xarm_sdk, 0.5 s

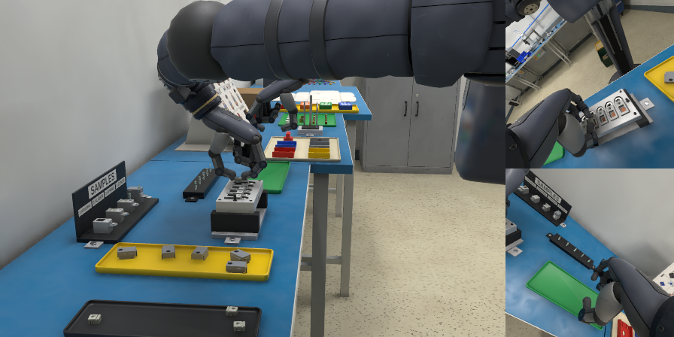R 553 -306 110, 0 0 -100, 94 33 0, 22, tips 17 21 107, 17 72 108, 6 44 74, -10 41 66, -21 39 60. L 500 -47 72, 0 0 -100, 91 41 0, 3, tips 17 -33 107, 18 -57 108, 7 -45 63, -10 -42 56, -22 -42 51. Base. Camera 73 739 331, 44 -86 -26, -89 -45 -1
right.set_servo_cartesian([553.3, -305.8, 109.9, 179.8, 0.0, 109.5])
right.set_gripper_position(191)
right.move_thumb(16.8, 21.4, 106.5)
right.move_index(16.8, 72.2, 107.8)
right.move_middle(6.4, 43.8, 73.8)
right.move_ring(-9.6, 40.5, 65.9)
right.move_little(-21.3, 39.1, 59.7)
left.set_servo_cartesian([500.4, -47.0, 71.7, -179.9, -0.1, 114.1])
left.set_gripper_position(23)
left.move_thumb(17.4, -33.4, 106.9)
left.move_index(18.4, -56.9, 108.3)
left.move_middle(6.6, -45.2, 63.0)
left.move_ring(-10.0, -42.5, 55.8)
left.move_little(-21.9, -42.0, 50.7)
base.move(0.0, 0.0, 0.0)

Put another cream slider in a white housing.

right.set_servo_cartesian([553.2, -305.7, 110.0, 179.8, 0.0, 109.5])
right.set_gripper_position(192)
right.move_thumb(16.3, 21.5, 105.9)
right.move_index(16.8, 72.0, 107.7)
right.move_middle(6.4, 43.9, 73.7)
right.move_ring(-9.7, 40.0, 66.3)
right.move_little(-20.7, 39.3, 59.0)
left.set_servo_cartesian([501.5, -46.9, 64.5, -182.1, -0.8, 113.2])
left.set_gripper_position(0)
left.move_thumb(17.9, -41.4, 102.5)
left.move_index(20.0, -48.7, 103.9)
left.move_middle(6.6, -44.5, 62.6)
left.move_ring(-10.1, -42.7, 55.6)
left.move_little(-21.6, -42.1, 50.6)
